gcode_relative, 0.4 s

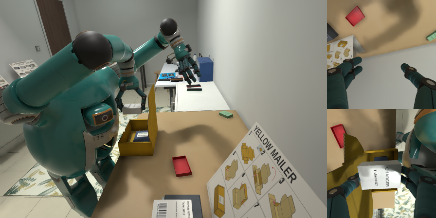R 210 125 1037, 0 0 -100, -92 -38 0, 79, tips 0 -51 145, 12 45 146, -12 45 146. L 457 274 1153, 49 0 -87, -2 100 -1, 88, tips 0 53 145, 12 -52 146, -12 -52 147. Base. Camera 718 -500 1357, -45 80 -39, 89 46 -7

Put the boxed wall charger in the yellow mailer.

T1 G91 G1 X-11.1 Y23.7 Z-88.1 A-0.3 B0.0 C1.0 S64.1
T2 G91 G1 X0.0 Y0.0 Z0.0 A0.0 B0.0 C0.0 S87.9
